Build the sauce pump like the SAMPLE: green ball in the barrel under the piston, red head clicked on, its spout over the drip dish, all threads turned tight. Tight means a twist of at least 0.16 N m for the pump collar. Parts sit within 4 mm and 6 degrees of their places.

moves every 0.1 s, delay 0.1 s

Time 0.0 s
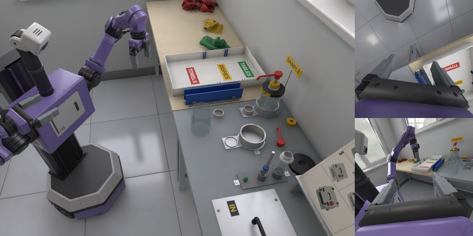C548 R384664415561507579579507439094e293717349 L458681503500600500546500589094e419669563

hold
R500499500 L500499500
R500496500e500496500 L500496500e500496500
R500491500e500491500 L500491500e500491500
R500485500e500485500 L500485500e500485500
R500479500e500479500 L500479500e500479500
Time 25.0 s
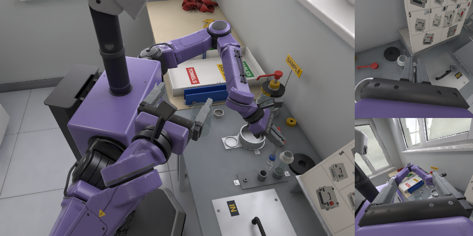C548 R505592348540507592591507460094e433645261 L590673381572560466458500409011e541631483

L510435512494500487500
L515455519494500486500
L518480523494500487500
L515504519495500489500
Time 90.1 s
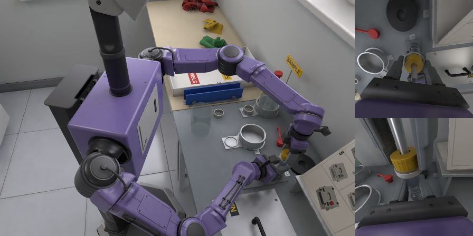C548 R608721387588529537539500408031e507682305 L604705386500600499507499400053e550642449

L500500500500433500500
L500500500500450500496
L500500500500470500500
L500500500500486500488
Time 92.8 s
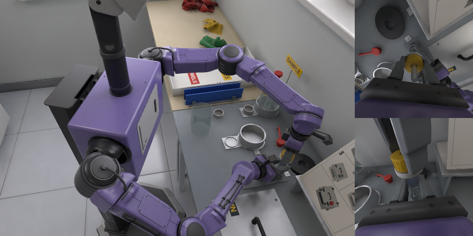C548 R608721387589529536538500407031e507682306 L604705386500600500444500417044e549640449

hold
R500500500
hold
hold
hold
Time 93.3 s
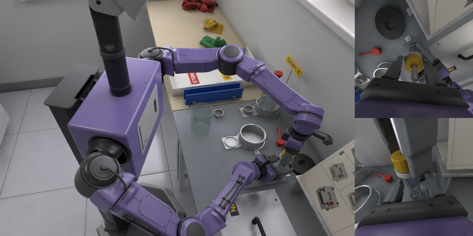C548 R608721387588529537539500408056e507682306 L604705386500600500444500417058e549640449

R489496496 L500487500
R479492491 L500473500500500500497
R467488485 L500458501
R461485480500501501500 L502451502499499498500
R456482474499504503500 L511447506496497493500
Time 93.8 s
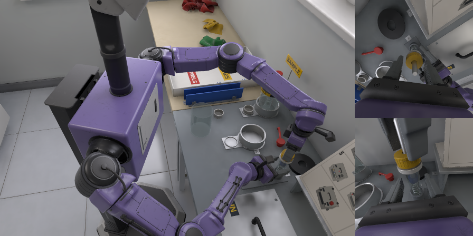C548 R601719384588529537539500408056e503681298 L604697386500600499444500417055e549635449

R453480467498508506500e479482459 L523450512493494488500
R450478460497510509500e477478458 L539469521491491484500
R450476455497512510500 L550493529490490482500
R453476450497512511500 L557517533489490481500
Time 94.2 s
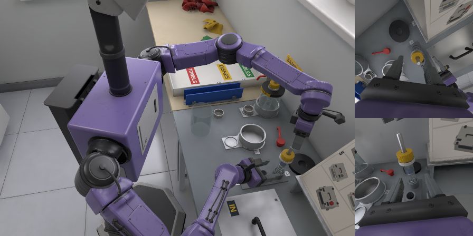C548 R587712374589535530531500405056e496674285 L612683390513599493449500414055e548631457

R458477445497513511500 L559532534489490480500
R464478440497513512500 L553545530490490478500
R471479435498513512500 L545555526491489477500e499541529
R481480431498514512500 L533564518491489477500
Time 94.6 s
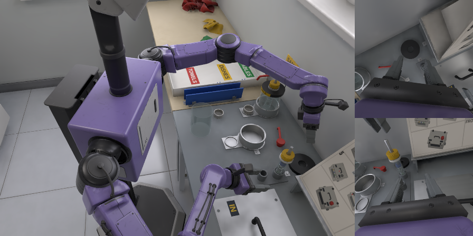C548 R574705357587546516518500402056e487665273 L629693400535593485459501409055e548641466

R491482429498514512500 L523570512492490478500
R506486431499514512500 L516573507492491478500
R518490436500514512500 L512571505493491480500
R525494448500512510500 L508562503493493483500
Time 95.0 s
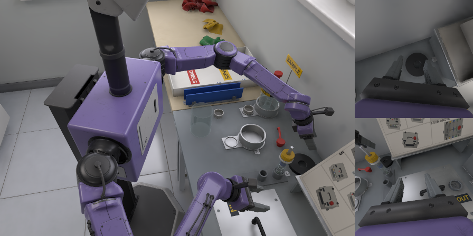C548 R572699335582557503504500400056e477656266 L638714404557580483470502405055e547654471

R524497462500509508500 L506549502495495486500
R517499477500506505500 L503532501496497491500
R509500488 L501517500
L499507500499499498500
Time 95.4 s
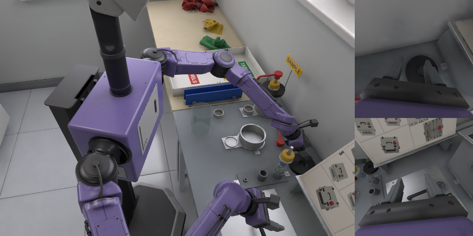C548 R579699323577564496494500400056e478654266 L640729405569570483476500403055e546662471

R501499498
hold
hold
hold
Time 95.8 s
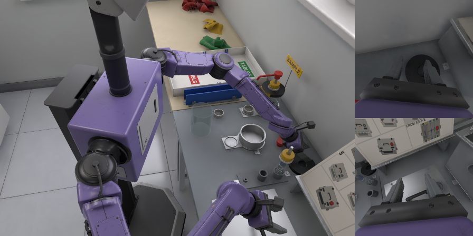C548 R579699323576564495493500400056e478654266 L639730405570570483476500403055e546663471

R500500500 L500509500
L499517499
L499522499
L499521500
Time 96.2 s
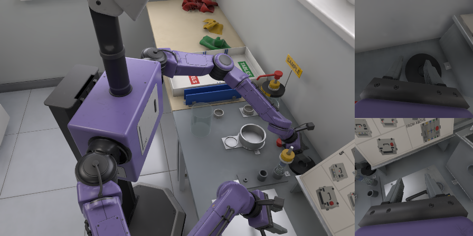C548 R579698323576564495493500400056e478654266 L639734405570570483476500403055e545665469

L499514500
hold
hold
L500501500500500500495
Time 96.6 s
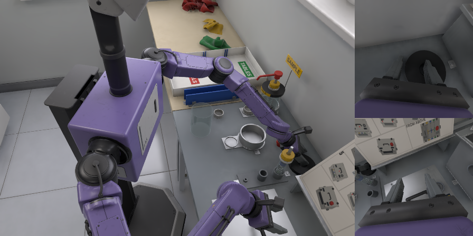C548 R579699323576564495493500400056e478654266 L639737405570570483476500403055e545666468

hold
L500500500500500500485
hold
hold
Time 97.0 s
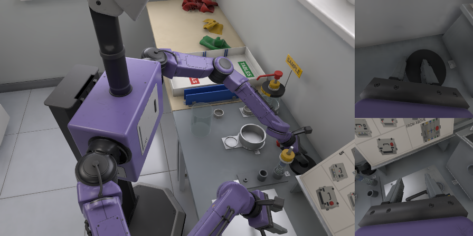C548 R579699323576564495493500400056e478654266 L639737405570570483476500403039e545666468

hold
L500500500500500500495
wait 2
R496499512500496500484e501503501 L498488504
R493499526500492500500e504506503 L496475509501501500500
R487498545500487500500e509505505 L490460521500502500500e494481536
R483498559500483499500 L484452533500503500500e488476549
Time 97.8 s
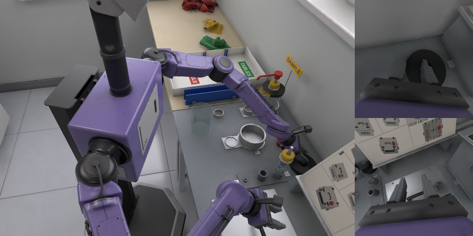C548 R578698327577564499498500400040e479655267 L639733406570570483476500403039e545663473

R480497569500480499500 L479447542500504500500
R479497573500479499500 L478444547500505500500
R478497574500478499500 L477444548500505500500
R477498574501478500500 L476444548500505500500
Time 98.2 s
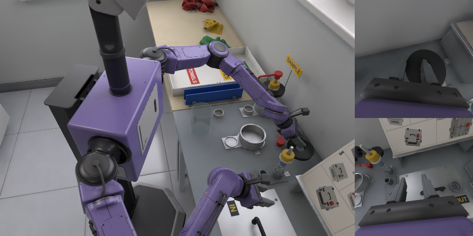C548 R572698347576564514518500402040e486656270 L632717419569569480472500404039e538654491

R477497573501478500500 L476444547500505500500
R476497574501478500500e529507522 L476444548500505500500
R476497574500477499500 L476444548500505501500
R476498574500477499500 L476444548500505501500
